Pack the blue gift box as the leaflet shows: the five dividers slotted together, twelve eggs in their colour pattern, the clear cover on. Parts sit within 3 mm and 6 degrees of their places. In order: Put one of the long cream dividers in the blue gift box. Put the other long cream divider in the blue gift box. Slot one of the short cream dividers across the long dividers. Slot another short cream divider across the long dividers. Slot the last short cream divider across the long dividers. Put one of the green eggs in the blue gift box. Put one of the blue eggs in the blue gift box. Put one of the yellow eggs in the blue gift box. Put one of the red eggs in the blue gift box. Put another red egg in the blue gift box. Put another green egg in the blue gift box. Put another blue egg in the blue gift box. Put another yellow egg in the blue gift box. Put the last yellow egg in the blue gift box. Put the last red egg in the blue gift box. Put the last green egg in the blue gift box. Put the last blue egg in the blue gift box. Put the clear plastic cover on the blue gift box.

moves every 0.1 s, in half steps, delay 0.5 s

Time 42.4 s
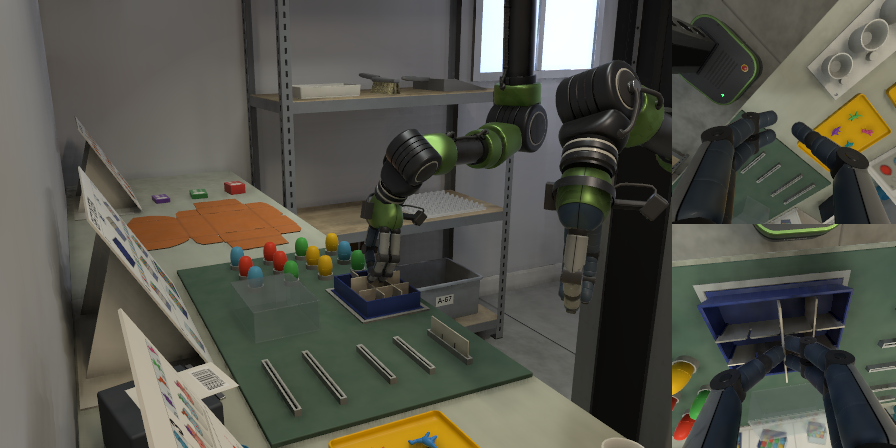C516 R513603518484597483540491409000t500493645i512507646m488507646e591542571 L565573418500600500454500411016t500517646i512484646m488484646e646540474

R502494500502498500500t500497500i500503500m500503500
R506482494502494500500t500496499i500504499m500504499
R509466486500488502500t500493500i500507500m500507500
R518460465500470502500
R529464447500452504500
R537476432502440504500
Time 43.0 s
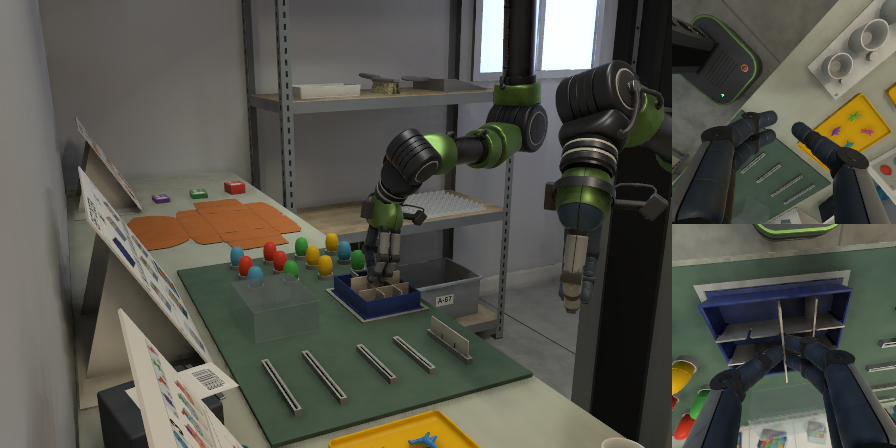C516 R513603519484597484540491409001t500491645i512508647m488509647e591542571 L565573418500600500454500411016t500517646i512484646m488484646e646540474

R540486424502434504500i500501500
R542494420502430504500t500499500
R542496418500430504500
R542498418500430502500
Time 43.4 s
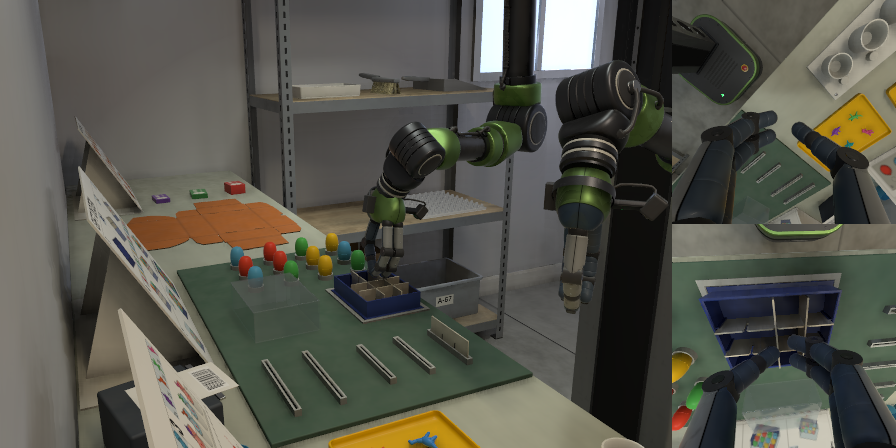C516 R515598514485597482552492415013t500484645i512515647m488515647e591542572 L565573418500600500454500411016t500517646i512484646m488484646e646540474

R542500418500430502500
R542500418500430504500
R542498418500430504500
R542498420500430504500
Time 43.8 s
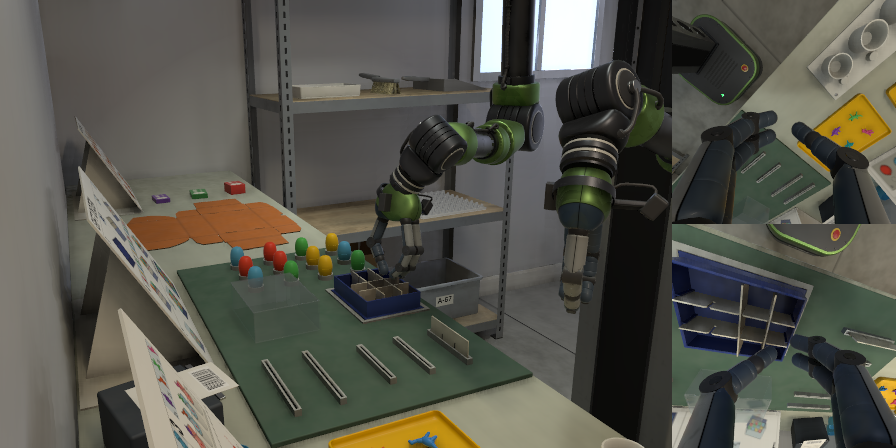C516 R520596503489597480577495436015t500483645i512515647m488516647e590542573 L565573418500600500454500411016t500517646i512484646m488484646e646540474

R542500420500430504500
R542504420500430504500
R540512422500432504500
R533530434500436502500
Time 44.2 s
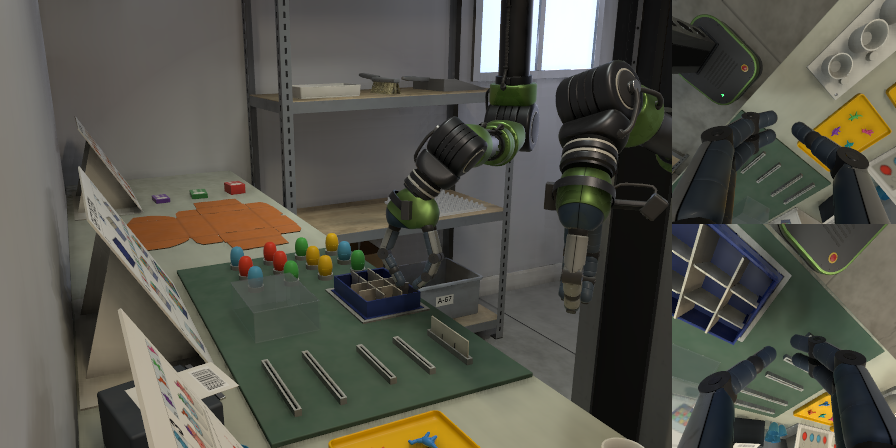C516 R528596488497597478597497475015t500483645i512516647m488516647e588543572 L565573418500600500454500411016t500517646i512484646m488484646e646540474

R526546449500444502500
R517554469500462502500
R509548486
R506532496
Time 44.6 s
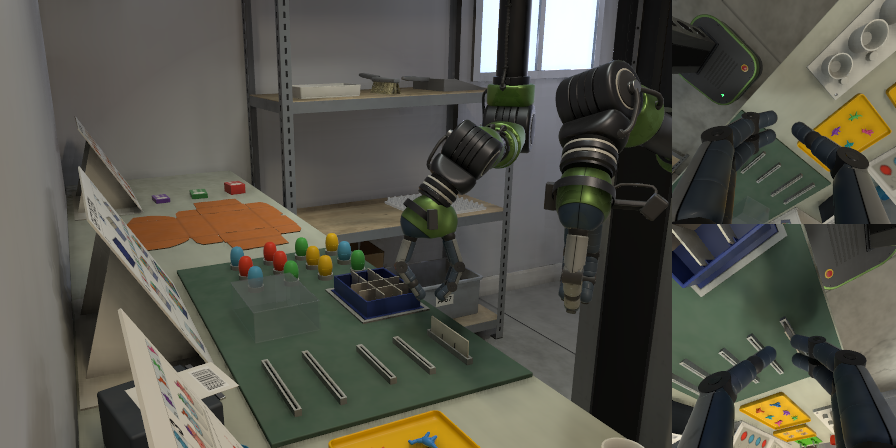C516 R535597475504598479599499513015t500483645i512516647m488516647e585543568 L565573418500600500454500411016t500517646i512484646m488484646e646540474

R502518502
hold
hold
hold
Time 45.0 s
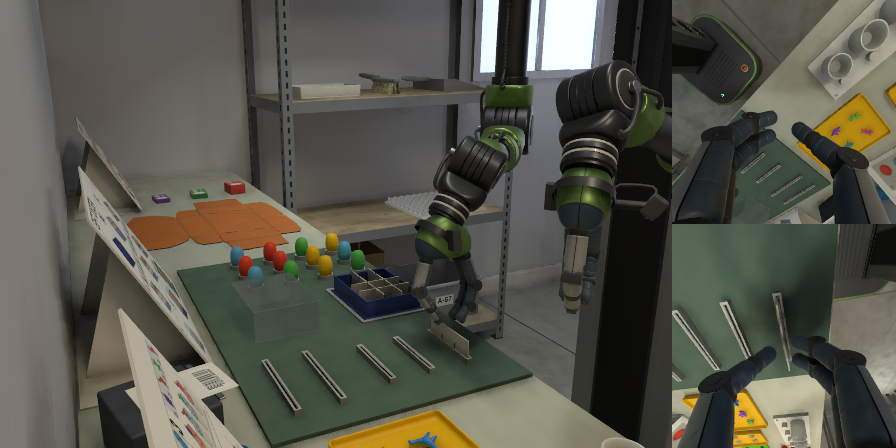C516 R538604468508598481593500537015t500483645i512516647m488516647e584543564 L565573418500600500454500411016t500517646i512484646m488484646e646540474

hold
R502498502500498500500t500504500i500495500m500494500
hold
Rt500504500i500495500
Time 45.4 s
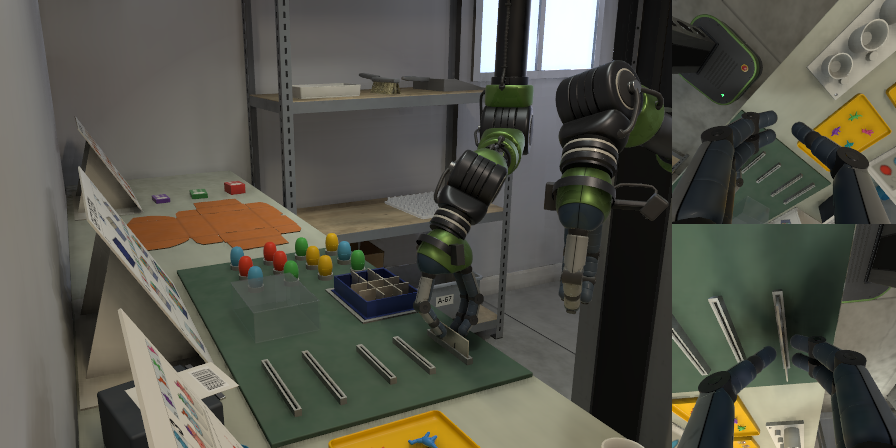C516 R538607468508598481592500538015t500483645i512516647m488516647e584543564 L565573418500600500454500411016t500517646i512484646m488484646e646540474

R502498502500500500500t500504501i500495500m500494500
Rt500504501i500495500m500494500
Rt500505500i500495500m500494500
Rt500506500i500495500
R500500500t500504498i500498499m500497498
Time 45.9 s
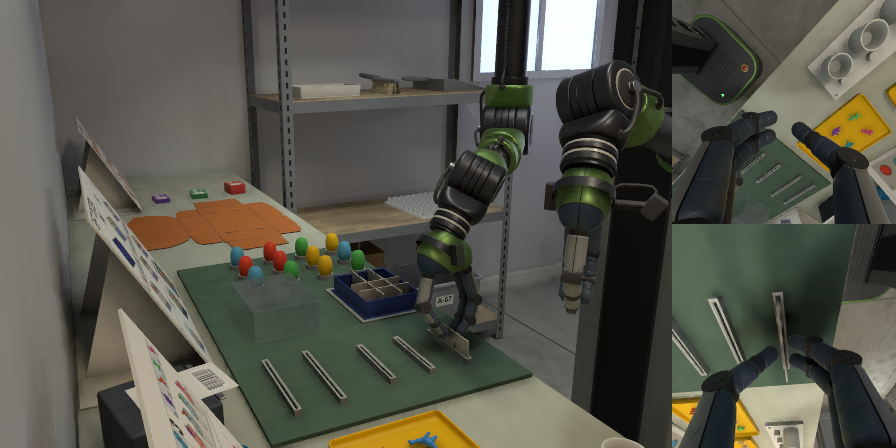C516 R538607468508598481592500539007t500486645i512511647m488511647e584543564 L565573418500600500454500411016t500517646i512484646m488484646e646540474

Rt500509496i500494497m500492496
Rt500514492i500490494m500488493
R502488502500502500500i500489495m500488494
R502468502500506500500t500514493i500489495m500487494
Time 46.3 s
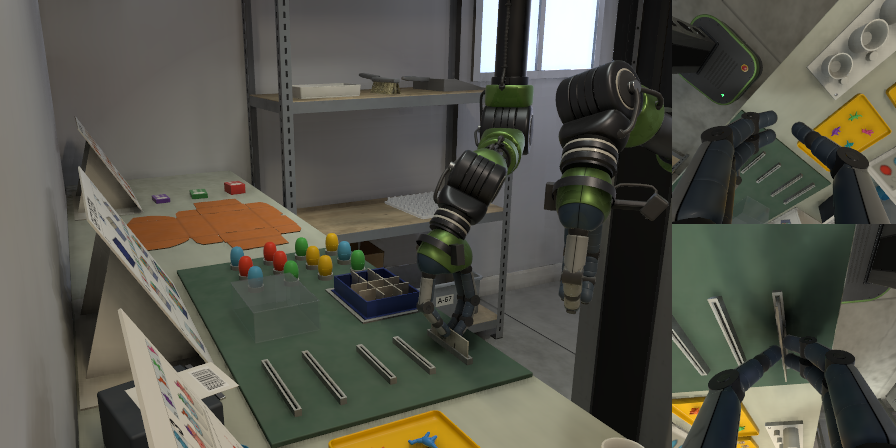C516 R538607468508598481592500539000t500490646i512507647m488506648e584543564 L565573418500600500454500411016t500517646i512484646m488484646e646540474

R500440504498520500500
R498414508498540498500
R489410527496556498500
R477424555496566498500
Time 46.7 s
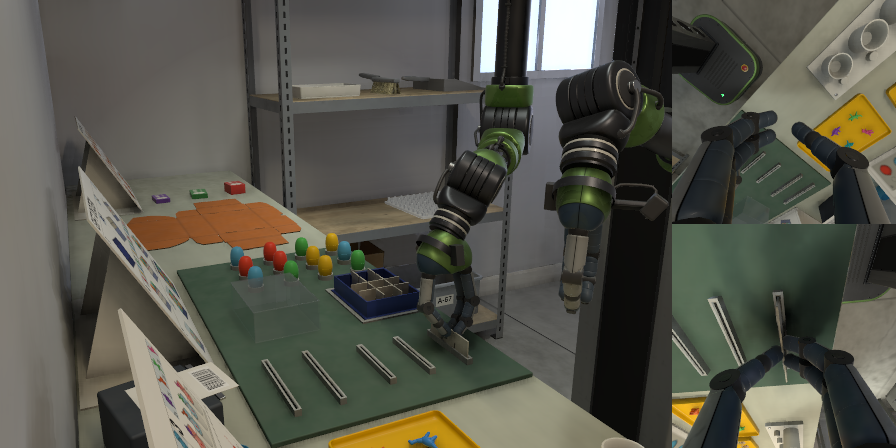C516 R538607468508598481592500539000t500492645i512506646m488506646e584543564 L565573418500600500454500411016t500517646i512484646m488484646e646540474

R464450582496570498500
R455472600496572496500
R451488608498572496500
R449496611498572496500
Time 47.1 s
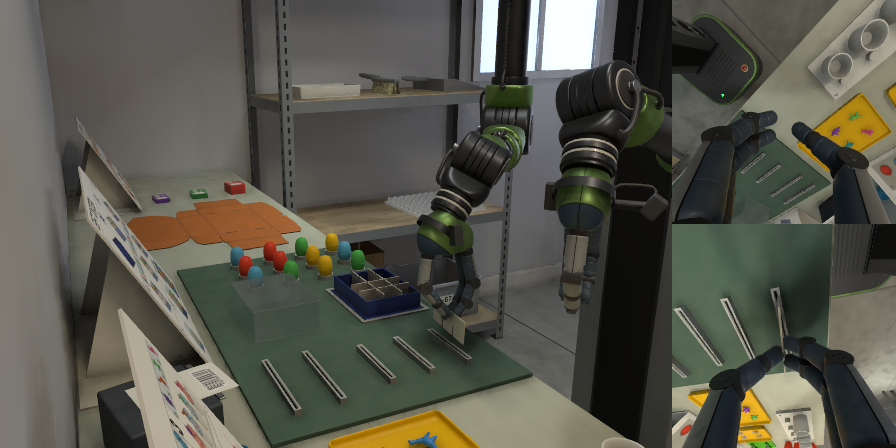C516 R538595469505598479597500522000t500492645i512506646m488505646e584543565 L565573418500600500454500411016t500517646i512484646m488484646e646540474

R447500613498572498500
R447500613498574498500
R447500611498574498500
R449500611498572498500
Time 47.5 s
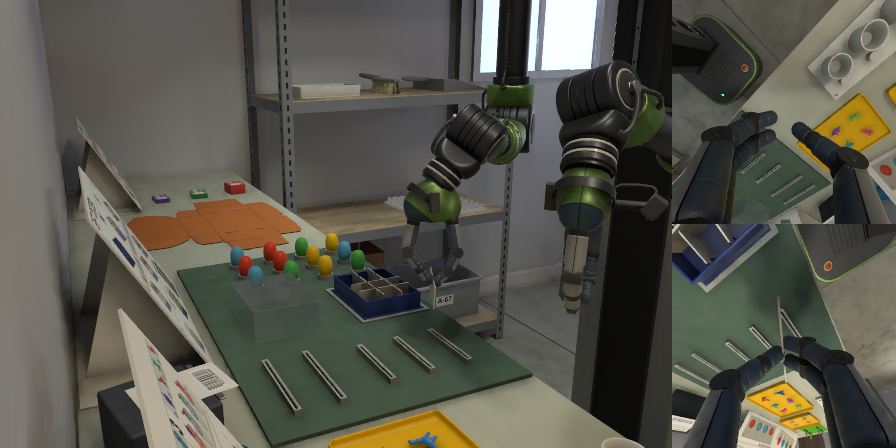C516 R530589485497597475598497479000t500492645i512506646m488505646e587543571 L565573418500600500454500411016t500517646i512484646m488484646e646540474

R449500611498572498500
R449500611498572498500
R453504604498568498500
R458510592498558498500
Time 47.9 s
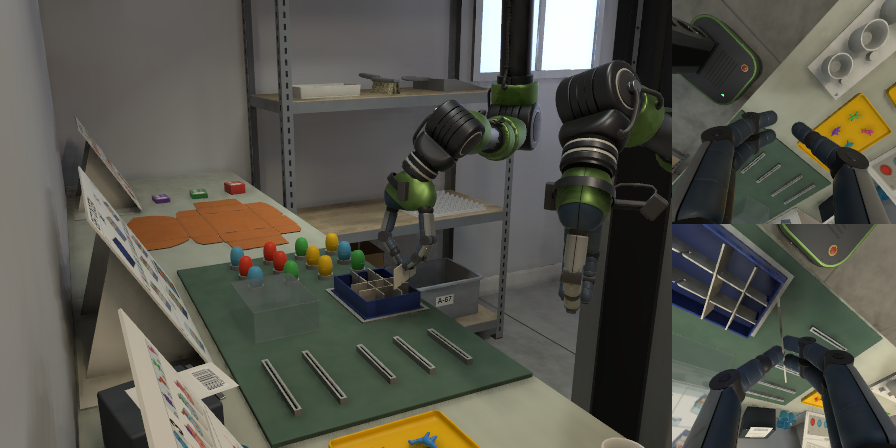C516 R522589500490597476584495446000t500492645i512506646m488505646e591542575 L565573418500600500454500411016t500517646i512484646m488484646e646540474

R469516568498542498500
R482522541500524500500
R493524518
R498524506
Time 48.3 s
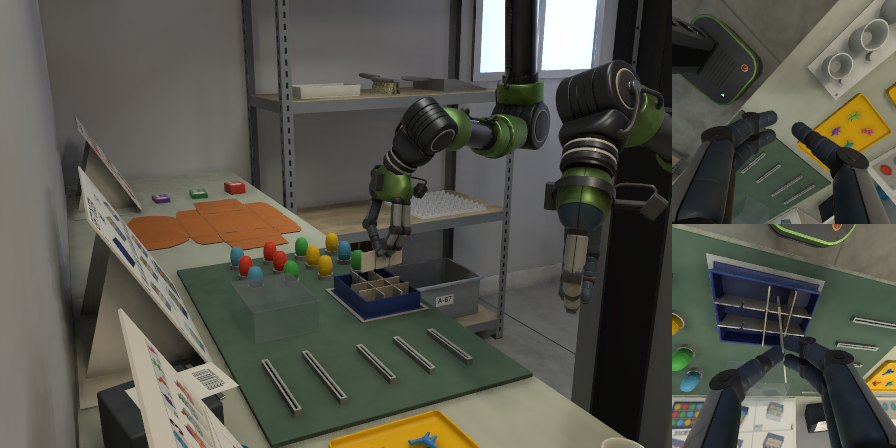C516 R513589518483596479557493418000t500492645i512506646m488505646e594542575 L565573418500600500454500411016t500517646i512484646m488484646e646540474

R502520502
R502514500
R502508500
hold
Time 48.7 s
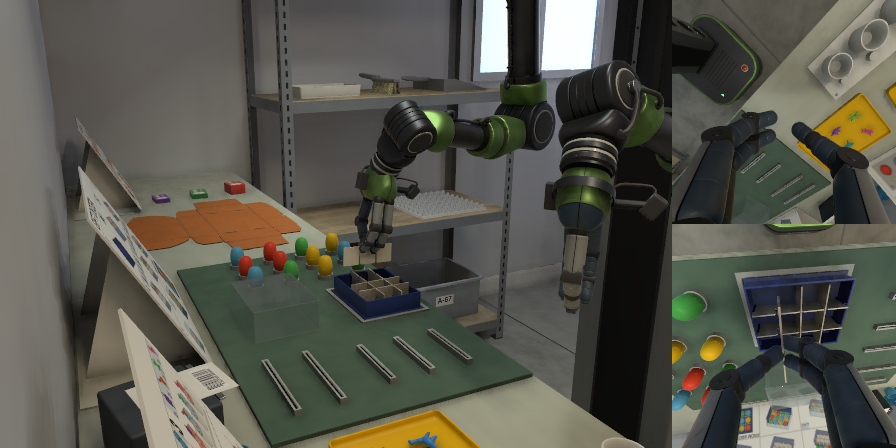C516 R509592526480596482541492409000t500492645i512506646m488505646e595542574 L565573418500600500454500411016t500517646i512484646m488484646e646540474

hold
hold
hold
hold
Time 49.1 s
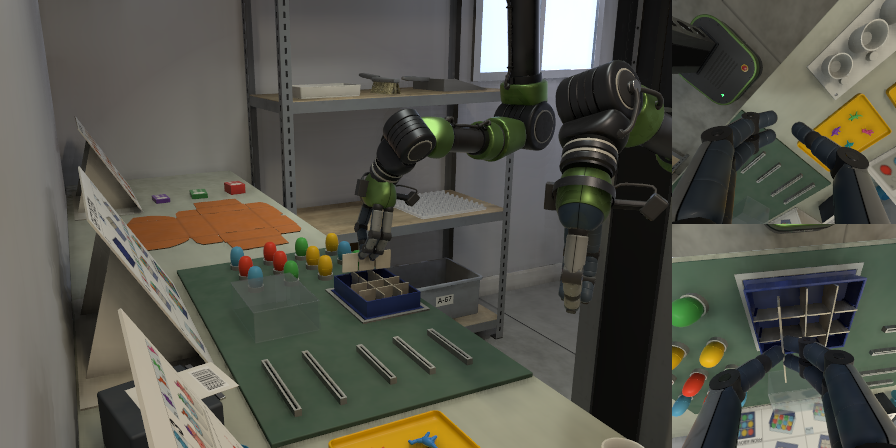C516 R509595526479596482541492409000t500492645i512506646m488505646e595542574 L565573418500600500454500411016t500517646i512484646m488484646e646540474

R502506500504500502500
R502510500506498502500
R502516500506498502500
R502516500
R504514502
R506510502
R504510502502500496500
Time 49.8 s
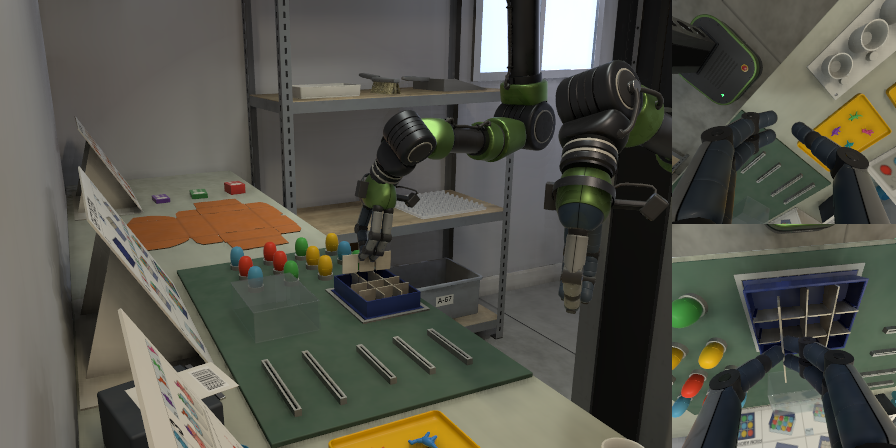C516 R509596526479596484541494409000t500492645i512506646m488505646e595542574 L565573418500600500454500411016t500517646i512484646m488484646e646540474

R502512502504500494500
R498514500504500492500
R498516500
R498516500502500496500
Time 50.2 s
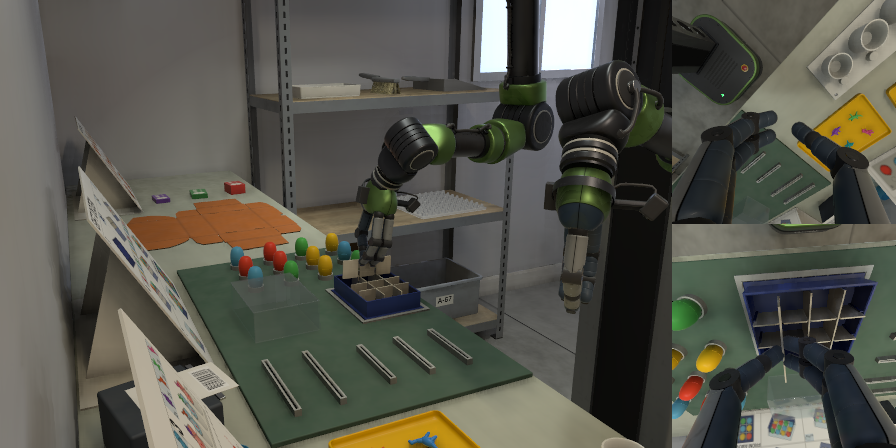C516 R509598526479597485542495409000t500492645i512506646m488505646e595542574 L565573418500600500454500411016t500517646i512484646m488484646e646540474

R500516500
R500512500
hold
hold
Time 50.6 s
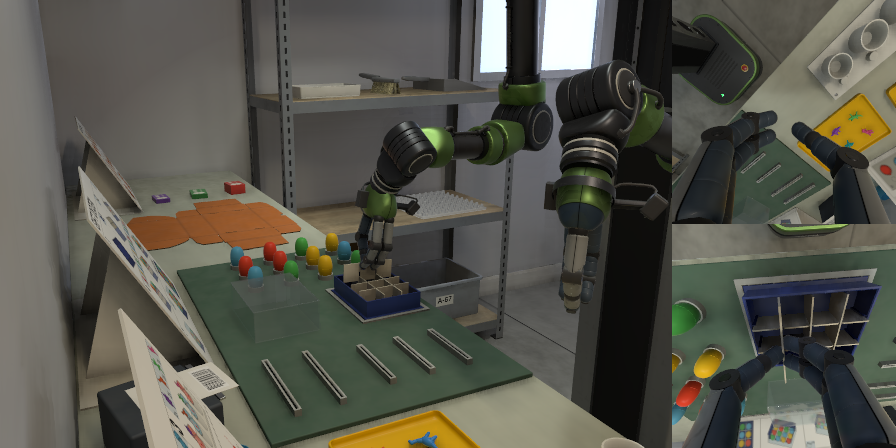C516 R509600526482597487542495409000t500492645i512506646m488505646e593542572 L565573418500600500454500411016t500517646i512484646m488484646e646540474

hold
hold
R502498502t500507497i500494497m500493497
R502496502t500499500i500499500m500499500
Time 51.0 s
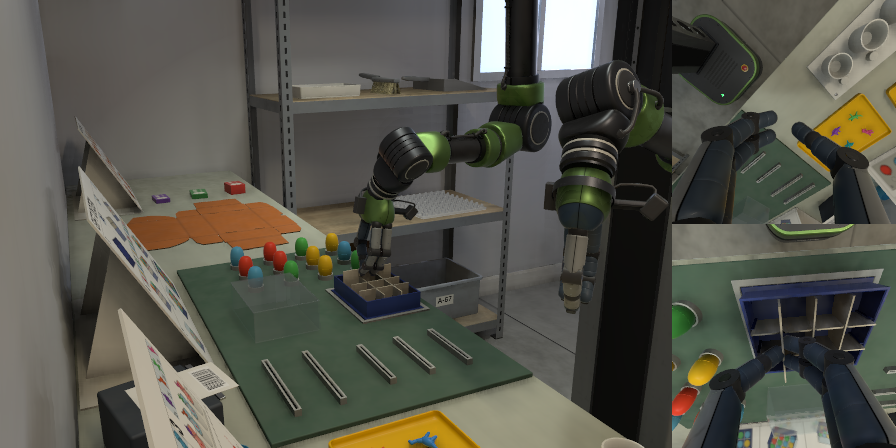C516 R509603526483598487542495409000t500492645i512506646m488505646e592542572 L565573418500600500454500411016t500517646i512484646m488484646e646540474

Rt500498500i500502500m500501500
R502494502t500498500i500503500m500503500
R500476504502494498500t500497500i500504500m500504500
R501458512504486498500t500492500i500508500m500510500
R496450536508470494500t500485500i500515500m500517500
R493454566512454491500t500488500i500514500
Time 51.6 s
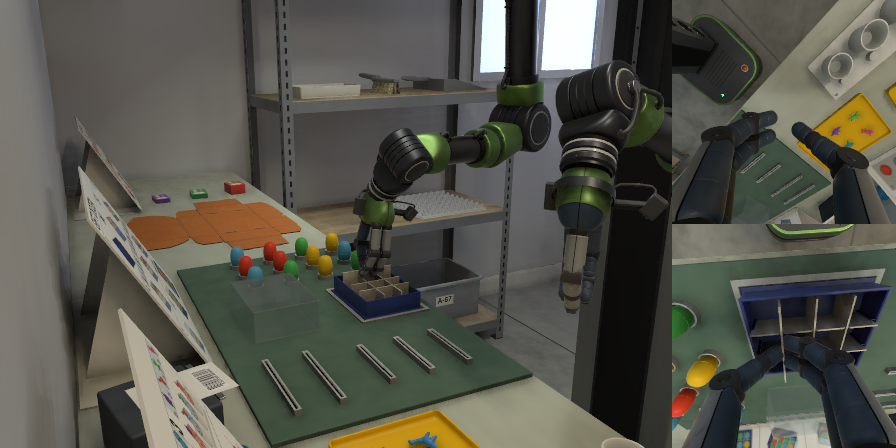C516 R509603526483598487542495409000t500490645i512506646m488506647e593542572 L565573418500600500454500411016t500517646i512484646m488484646e646540474

R490468591516442491500t500492500
R489484607518438491500m500504500
R489500611518436491500
R489510609518438491500
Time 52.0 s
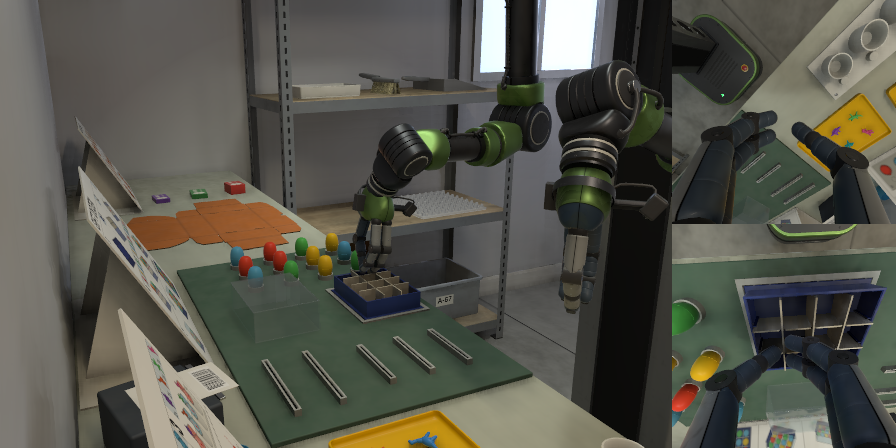C516 R509598528485598488548496412015t500482645i512514646m488515647e594542572 L565573418500600500454500411016t500517646i512484646m488484646e646540474

R490520591516446493500
R493528568512456495500
R496530542508472498500
R499526524506484498500
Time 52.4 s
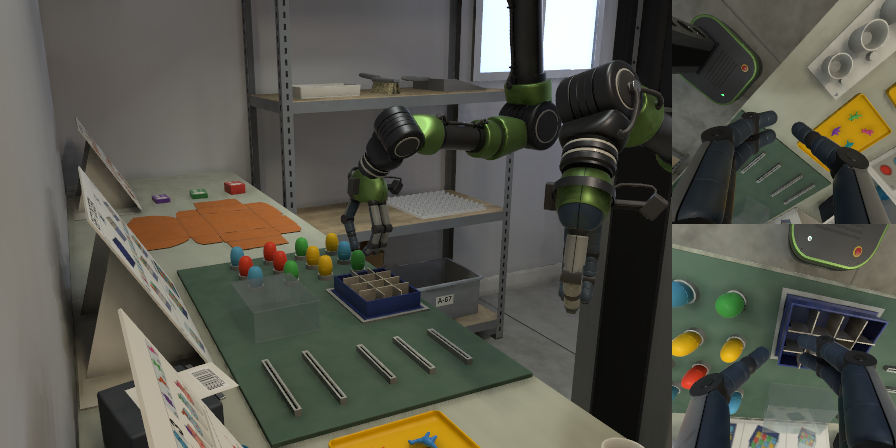C516 R507594541493599492570499429032t500475645i512524646m488524647e601541573 L565573418500600500454500411016t500517646i512484646m488484646e646540474

hold
hold
R500502502
hold
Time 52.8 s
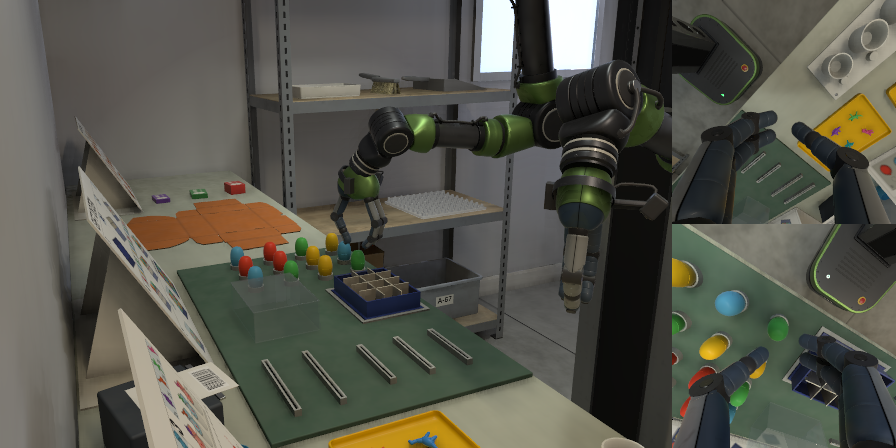C516 R506598555499600498588500452033t500474645i512524646m488524647e605540570 L565573418500600500454500411016t500517646i512484646m488484646e646540474

hold
hold
hold
hold
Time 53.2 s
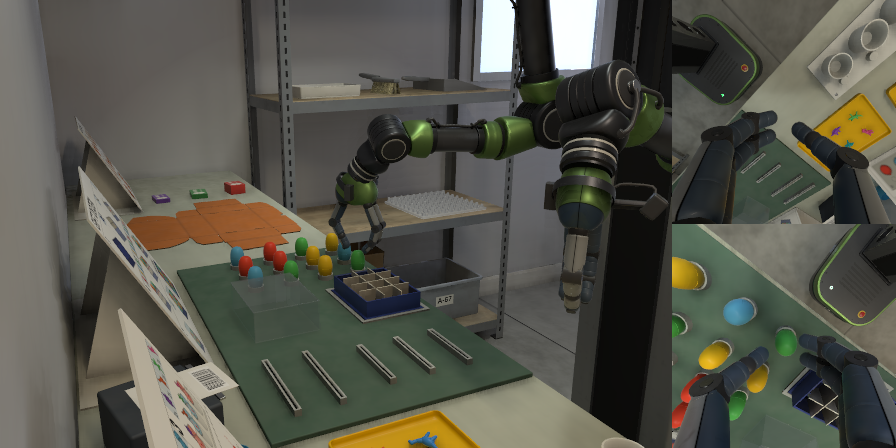C516 R506600557500600500590500456033t500474645i512524646m488524647e605540570 L565573418500600500454500411016t500517646i512484646m488484646e646540474

R502500498
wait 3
R502512500t500504500i500496500m500495500
R502522500t500505500i500495500
R502524498t500505500m500495500
Rt500505500i500495500m500495500
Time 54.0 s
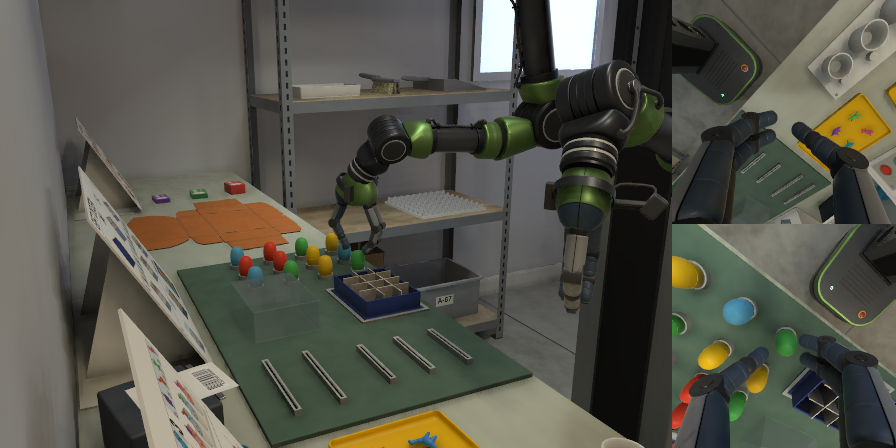C516 R506601557500600500590500456033t500474645i512524646m488524647e605540570 L565573418500600500454500411016t500517646i512484646m488484646e646540474

R502508500t500505500i500495500m500495500
Rt500505500i500495500m500495500
Rt500502500i500495500m500498500
Ri500499500
Rt500505498i500498499m500496498
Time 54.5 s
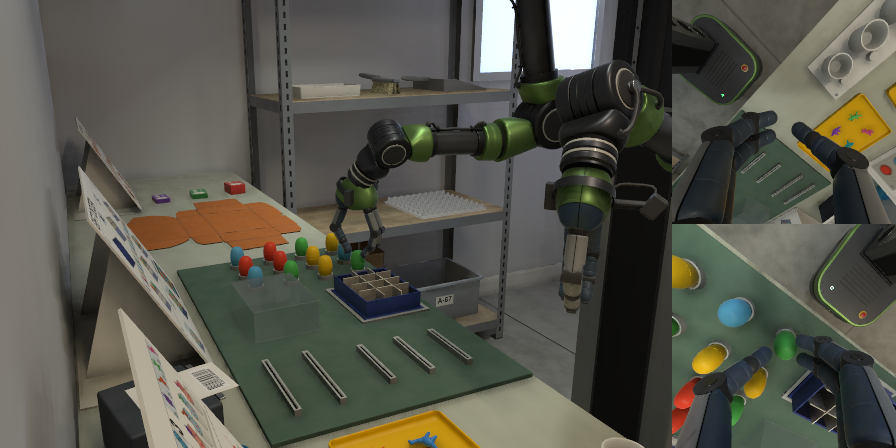C516 R506604557500600500590500456022t500480645i512520646m488519647e605541570 L565573418500600500454500411016t500517646i512484646m488484646e646540474

Rt500508497i500496498m500493498
R500496500t500509496i500494497m500492497
R500490500i500494498
R500470500t500508497
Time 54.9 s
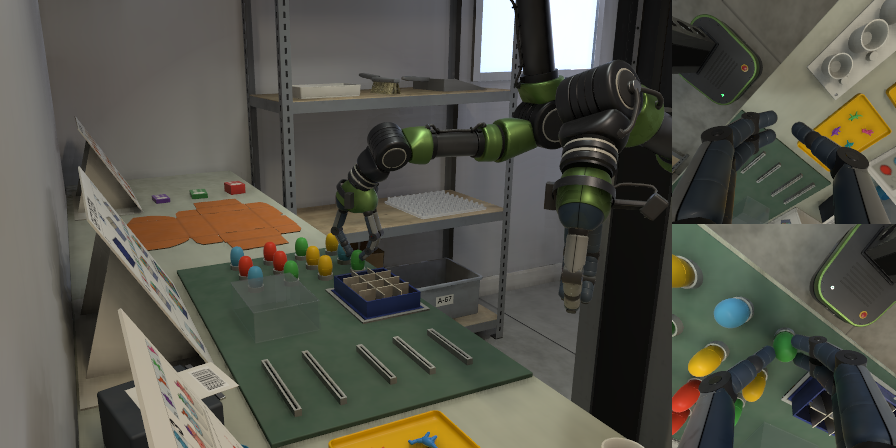C516 R506604557500600500590500456017t500482646i512516647m488517647e605540570 L565573418500600500454500411016t500517646i512484646m488484646e646540474

R502448498
R499422486500498500500i500494498
R494410468498496500500
R487424435498494500500
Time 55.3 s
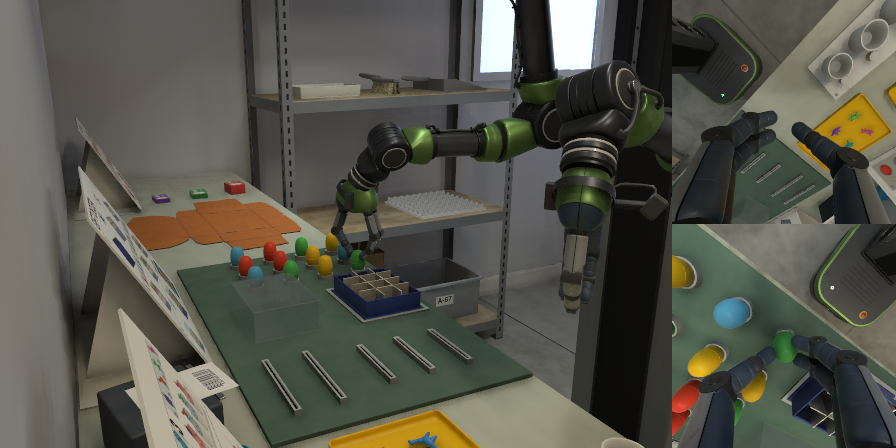C516 R506604557500600500590500456015t500484645i512516646m488516647e605541570 L565573418500600500454500411016t500517646i512484646m488484646e646540474

R481452403500494500500
R476480381500494500500
R474498377500494500500
R479518395
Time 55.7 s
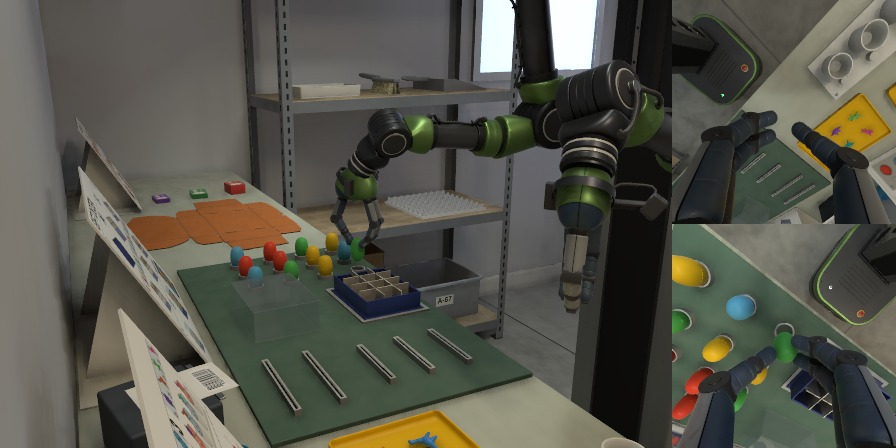C516 R505592554500600500590500457015t500484645i512516646m488516647e604541571 L565573418500600500454500411016t500517646i512484646m488484646e646540474

R486534419498496500500
R494546450
R497552476498498500500
R500552492
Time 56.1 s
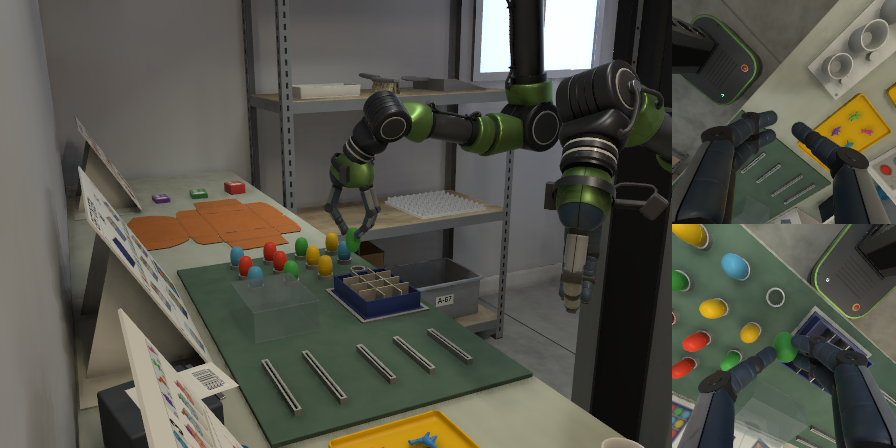C516 R501588536500600501592500460015t500484645i512516646m488516647e594542570 L565573418500600500454500411016t500517646i512484646m488484646e646540474

R502548500
R502538502
R502528502
hold
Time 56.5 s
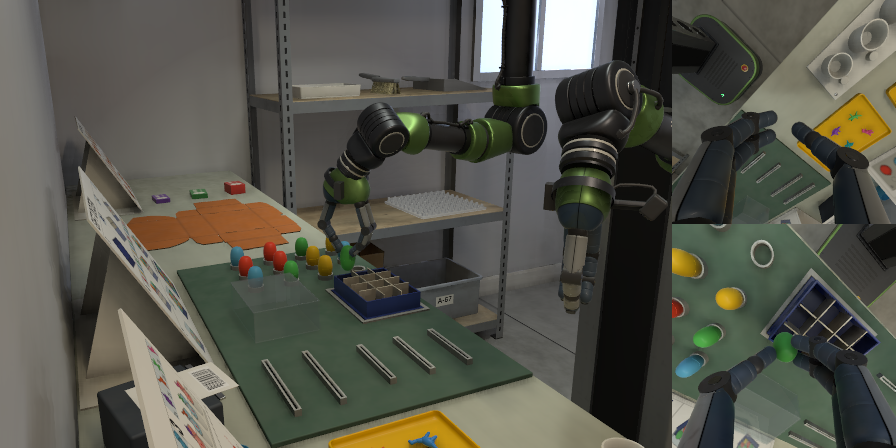C516 R500594528500600500592500461015t500484645i512516646m488516647e588543568 L565573418500600500454500411016t500517646i512484646m488484646e646540474

hold
hold
hold
R502498500t500505498i500495498m500494498
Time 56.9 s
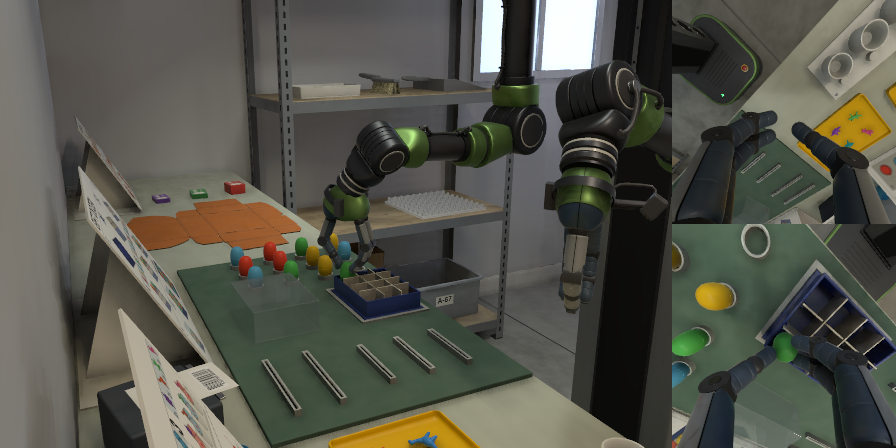C516 R500601527500600500592500462015t500484645i512516646m488516647e588543568 L565573418500600500454500411016t500517646i512484646m488484646e646540474

R502496500t500502499i500498499m500498499
Rt500499500i500501500m500501500
R500494500t500498500i500503500m500502500
R498478502t500497500i500504500m500504500
R488460505t500496500i500505500m500504500
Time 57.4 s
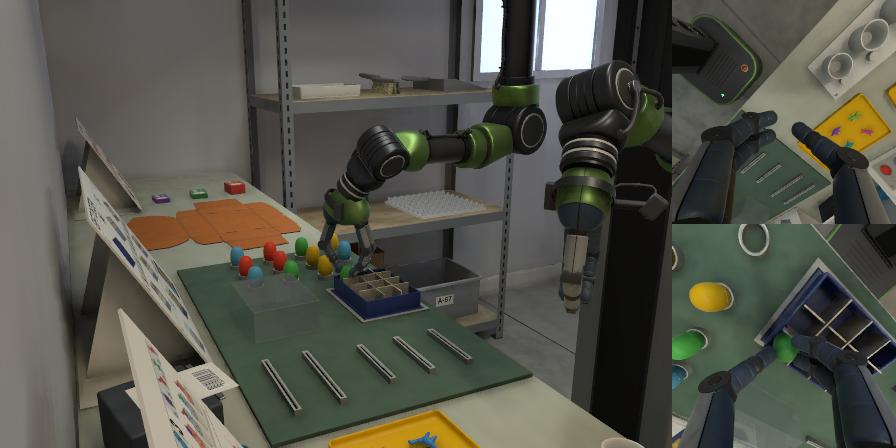C516 R500602527500600500592500462015t500483645i512516646m488516647e588543568 L565573418500600500454500411016t500517646i512484646m488484646e646540474

R458452508t500494500i500506500m500506500
R425458514
R393472519
R375486522
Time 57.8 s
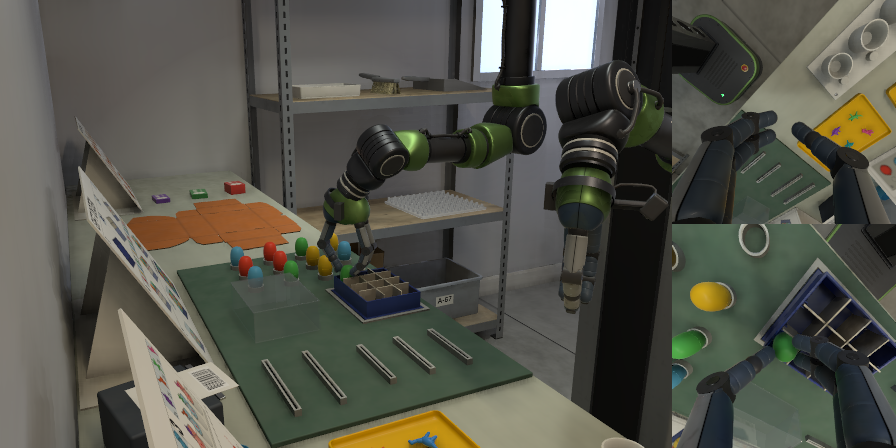C516 R499601527500600500592500462020t500481645i512518646m488518647e588543568 L565573418500600500454500411016t500517646i512484646m488484646e646540474

R367494524t500499501
R365498525
R371502524
R381508522
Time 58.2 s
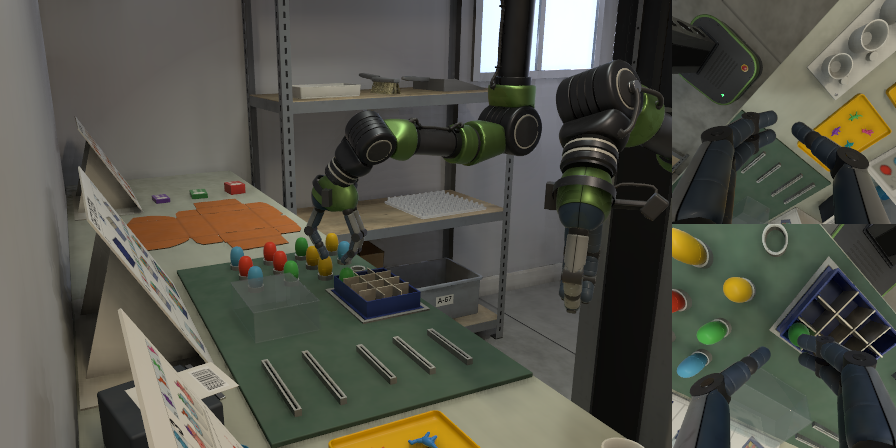C516 R487595529500600500592500462031t500475645i512524646m488524647e582543564 L565573418500600500454500411016t500517646i512484646m488484646e646540474

R405518519
R431526513
R460528508
R480524505
